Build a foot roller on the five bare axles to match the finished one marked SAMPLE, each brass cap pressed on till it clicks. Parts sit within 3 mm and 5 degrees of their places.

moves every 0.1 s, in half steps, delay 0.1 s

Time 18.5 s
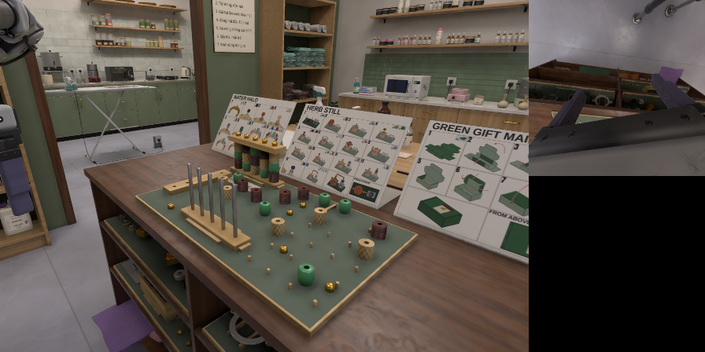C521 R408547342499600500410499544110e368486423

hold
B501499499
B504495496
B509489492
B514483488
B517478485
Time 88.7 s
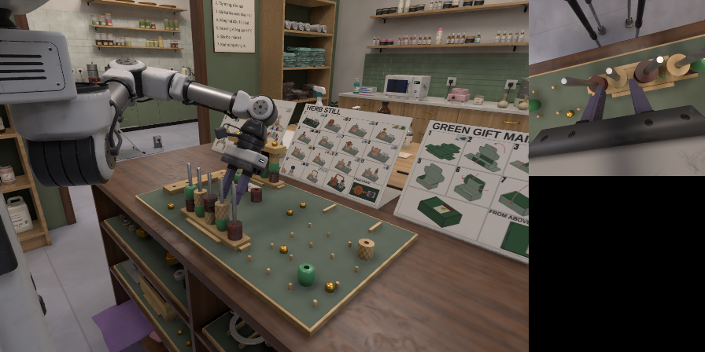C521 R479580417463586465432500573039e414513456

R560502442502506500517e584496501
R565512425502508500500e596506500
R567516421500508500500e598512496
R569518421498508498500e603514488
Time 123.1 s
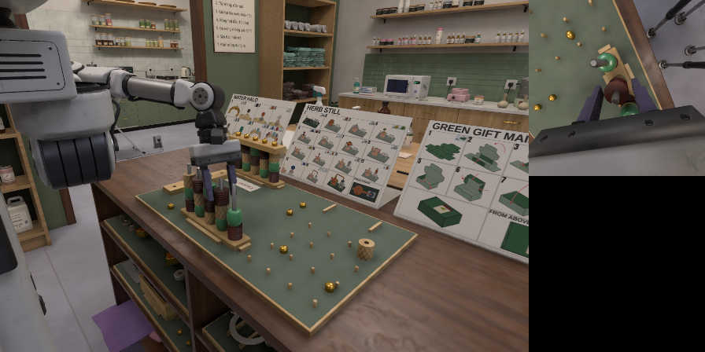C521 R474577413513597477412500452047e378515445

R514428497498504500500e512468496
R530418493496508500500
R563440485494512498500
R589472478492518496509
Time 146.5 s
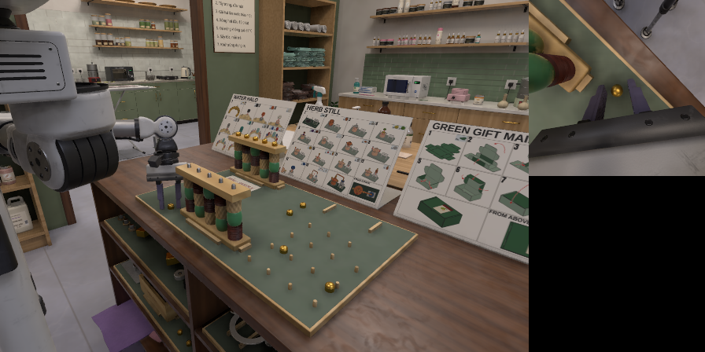C521 R431604450504597474401500485032e349541422

hold
hold
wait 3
R500496500
R500480500
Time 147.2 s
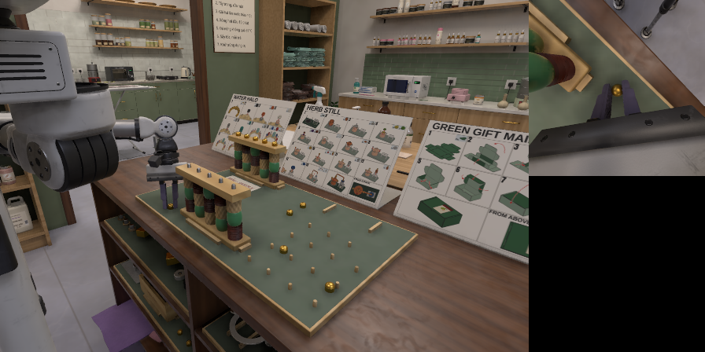C521 R431604450504597474401500485018e349541422

R500460500
R500432500
R502410500
R506400498
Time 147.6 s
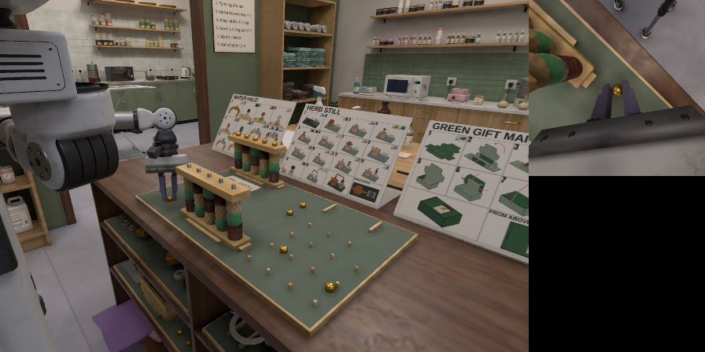C521 R431593450504597475401500485018e349534422

R512400496
R520402493498504500500
R532408489498506500500
R555426484500508500500
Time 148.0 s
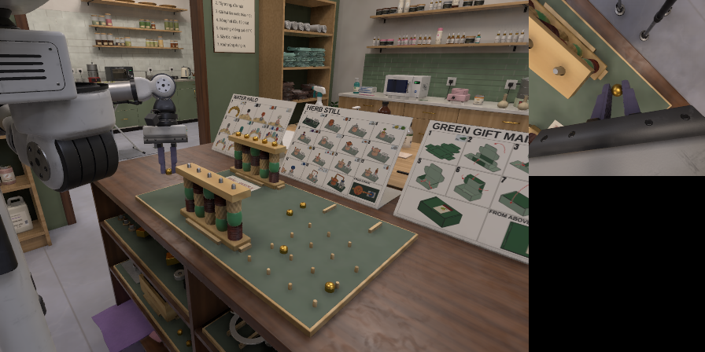C521 R434571448503597474401500487018e352523425

R569448479500508500500
R563474479500508500500
R547490484498506500500
R524498493
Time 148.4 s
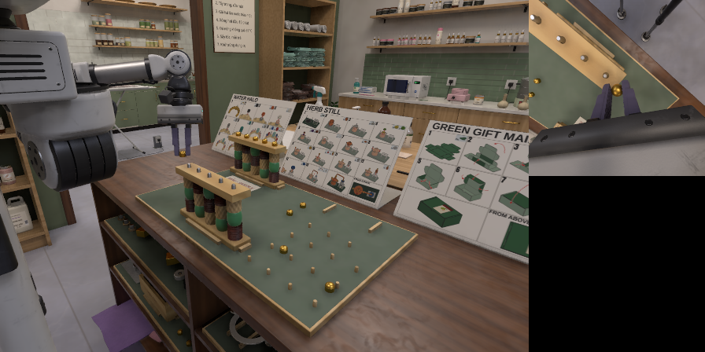C521 R447562444501597474400499493018e361518433

R508500498500502498500
hold
R500500500500500500500
R500500498
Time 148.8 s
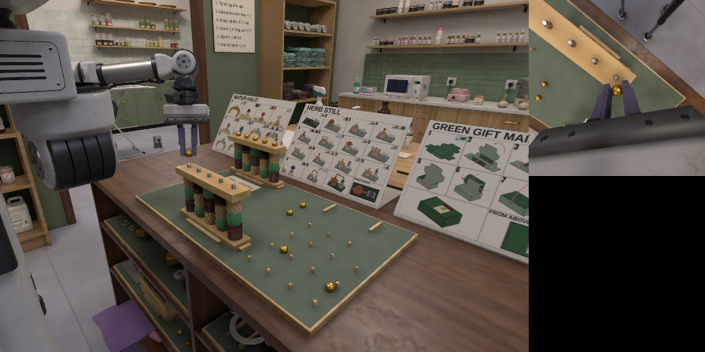C521 R449562444502597474400500494018e362518434

R500502488
R501502480
R501504480
R501506484e496494494
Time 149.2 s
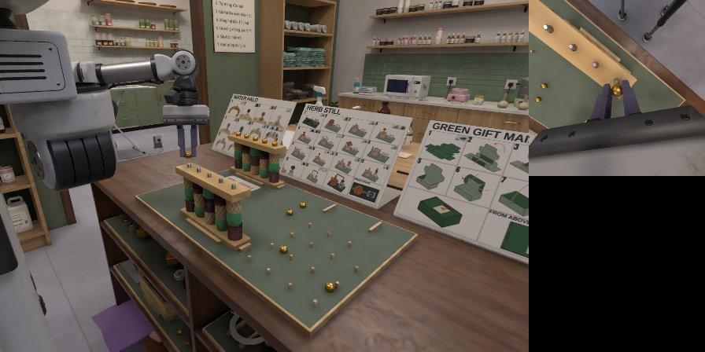C521 R449562441501597474400500494018e361518433

R500512492
R500516498
R500518500
R500518498
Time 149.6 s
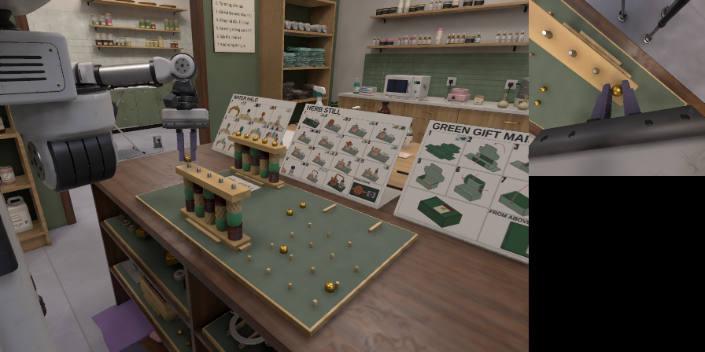C521 R449565439501596474400500494018e361519433

R500518498
R500518498
R500512498
hold
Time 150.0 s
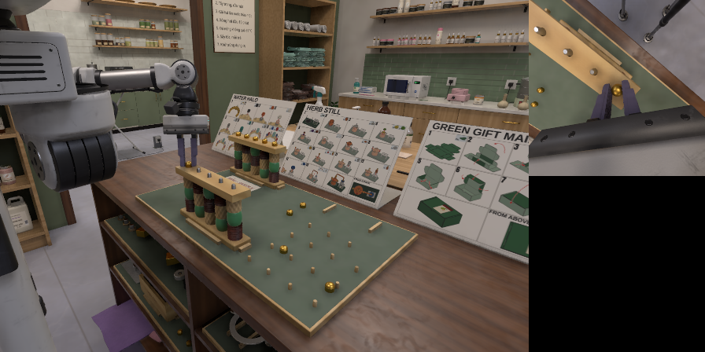C521 R449568439502597474400500494018e361520433

hold
R498502498
R498498500
R500496500
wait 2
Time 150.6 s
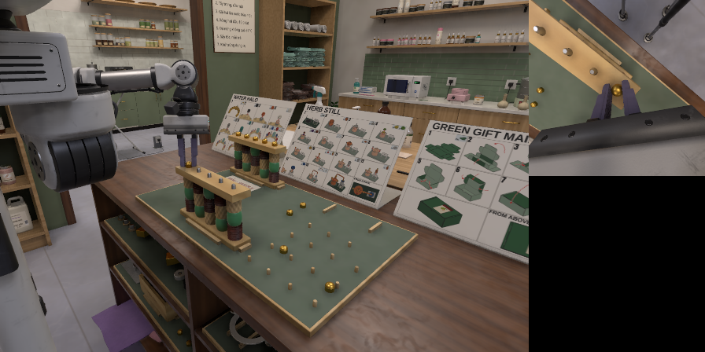C521 R450568439502597474400500494018e361520433

R498498498500500500514
R498500498
hold
R500500500
hold
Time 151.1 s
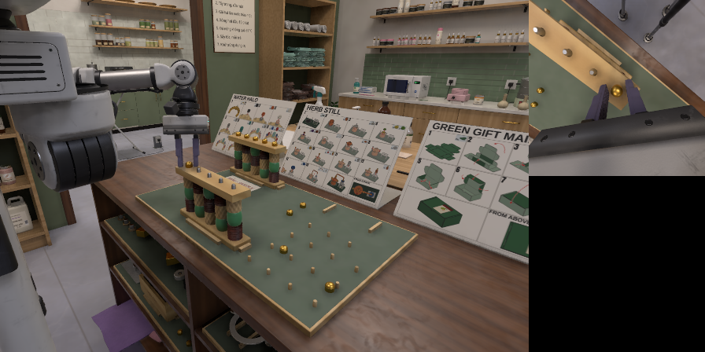C521 R449568439502597474400500494032e361520433

hold
hold
hold
R500478500
R506458500500502500500
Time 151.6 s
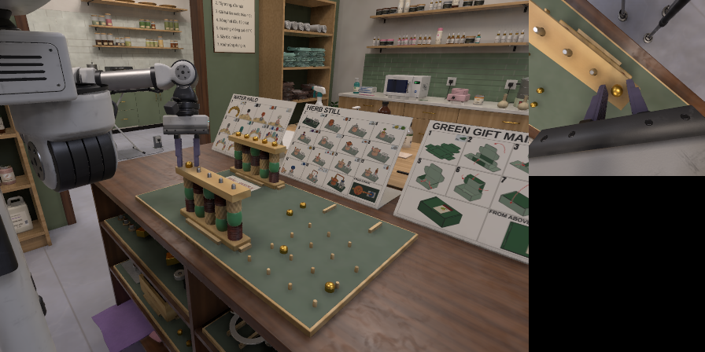C521 R449566439502597474400500494032e361519433

R534464507504512500500
R568484513506522500504
R591508518508528500500
R599528520510532498500e600494562
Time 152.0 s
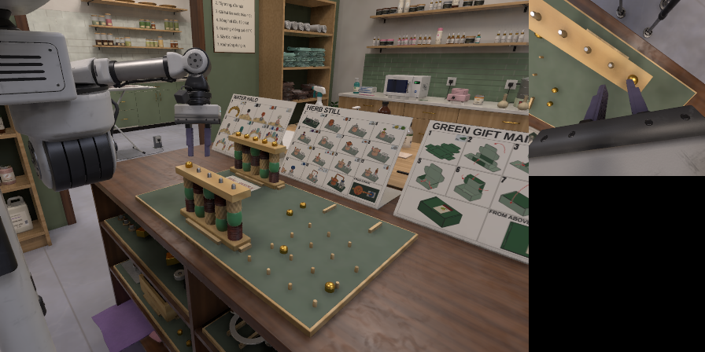C521 R462562442498597478400500508032e374516443

R601540520510532498500
R603544520510532498500
R603546522510532496500
R601548522510532494500
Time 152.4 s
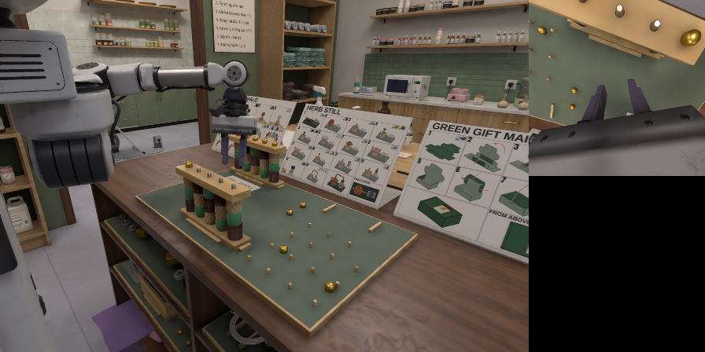C521 R484571446494599485405499532036e397517454

R599548520510532494500
R599550520510532494500
R601552520510532494500
R601552520510532494500
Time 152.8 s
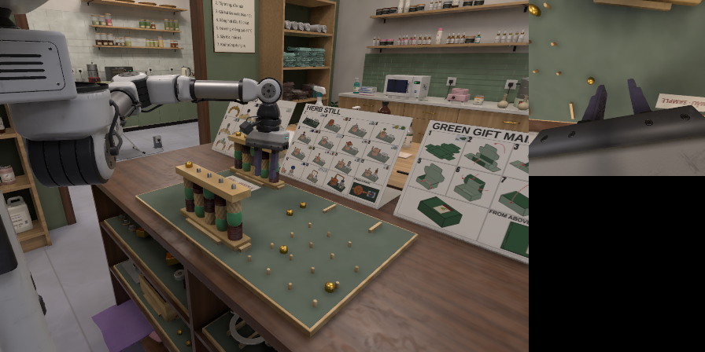C521 R506581450495600493416500554036e418523458

R599552520508530492500
R593550520508528492500
R573542517506524494500
R552530510504518496500
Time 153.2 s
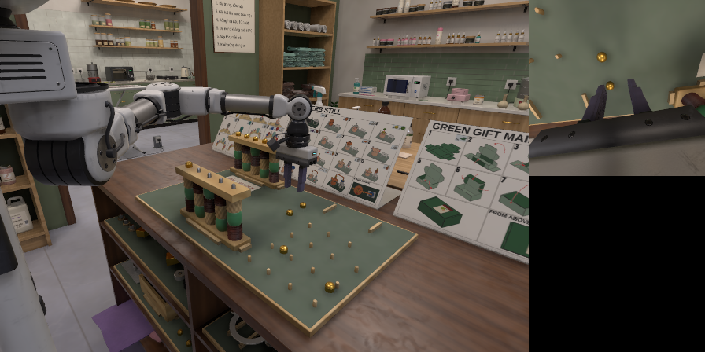C521 R525591454498600499429500570036e435529458

R526516507
R508504504502502498500
R502500500
R500500500
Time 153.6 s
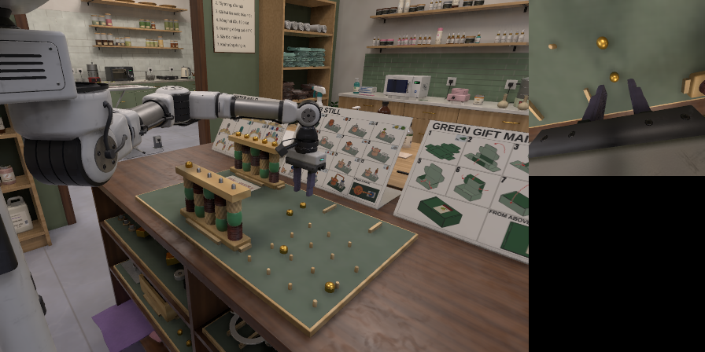C521 R529593455499600500431500573036e438530458

R500504498
R498516496
R498532492
R498542492
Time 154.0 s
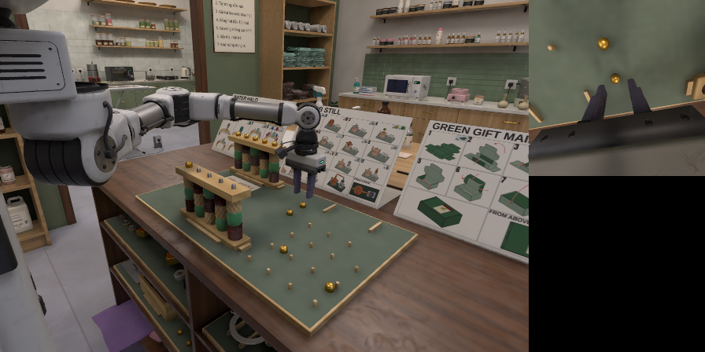C521 R528597454499600500431500573036e438532458

R500542496
R500530498
R498516500
hold
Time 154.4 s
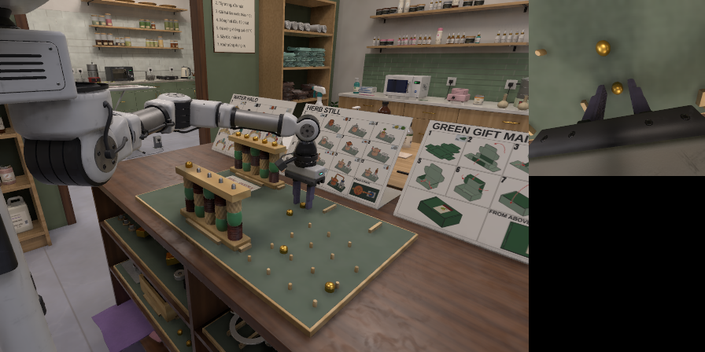C521 R528603453499600500431500573036e439535458

R500502500
R502500500500500500472
hold
hold
hold
